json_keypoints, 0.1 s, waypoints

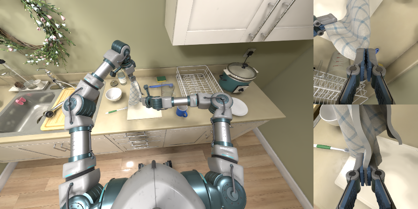R 573 71 1072, 63 53 -57, 50 -84 -23, 2. L 633 110 1216, 18 -3 -98, 81 56 14, 2. Base. Head -5 54. Camera 77 -7 1682, 58 -5 -81, -9 -100 0
{"right": {"points": [497.7, 7.6, 1141.3, 567.5, 80.0, 1074.9, 578.3, 61.9, 1070.0]}, "left": {"points": [611.2, 114.2, 1333.7, 642.3, 116.7, 1217.4, 624.5, 104.3, 1214.4]}, "base": [0.0, 0.0, 0.000], "head": [-0.089, 0.942]}

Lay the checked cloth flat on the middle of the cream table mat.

{"right": {"points": [486.4, 31.0, 1178.0, 538.0, 112.2, 1105.5, 546.1, 96.3, 1096.2]}, "left": {"points": [621.5, 150.0, 1324.4, 657.8, 144.0, 1209.7, 640.9, 131.3, 1207.0]}, "base": [0.0, -0.2, 0.000], "head": [-0.081, 0.943]}
